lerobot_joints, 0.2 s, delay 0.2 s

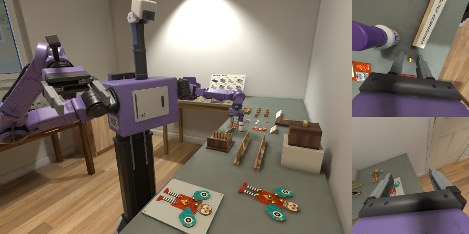R joints 143 106 83 135 61 89 -1, 430 -371 383, 87 11 -48, 13 -99 -1, 94. L joints 105 133 71 109 56 106 -126, 212 590 18, 7 -20 -98, -94 -35 0, 35. Torso joints 689. Base. Camera 897 -481 472, -74 60 -29, 64 77 -4
{"right_j1.pos": 142.5, "right_j2.pos": 106.2, "right_j3.pos": 83.3, "right_j4.pos": 135.5, "right_j5.pos": 60.7, "right_j6.pos": 89.1, "right_j7.pos": -0.8, "right_grip.pos": 100, "left_j1.pos": 105.5, "left_j2.pos": 133.5, "left_j3.pos": 71.4, "left_j4.pos": 108.8, "left_j5.pos": 56.4, "left_j6.pos": 105.6, "left_j7.pos": -126.3, "left_grip.pos": 37, "t1.pos": 688.9, "forward.pos": 0.0, "left.pos": 0.0, "turn_left.pos": 0.0}

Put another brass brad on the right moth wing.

{"right_j1.pos": 142.5, "right_j2.pos": 106.2, "right_j3.pos": 83.3, "right_j4.pos": 135.5, "right_j5.pos": 60.7, "right_j6.pos": 89.1, "right_j7.pos": -0.8, "right_grip.pos": 100, "left_j1.pos": 105.5, "left_j2.pos": 133.5, "left_j3.pos": 71.4, "left_j4.pos": 108.8, "left_j5.pos": 56.4, "left_j6.pos": 105.6, "left_j7.pos": -126.3, "left_grip.pos": 3, "t1.pos": 688.9, "forward.pos": -0.1, "left.pos": 0.0, "turn_left.pos": 0.0}
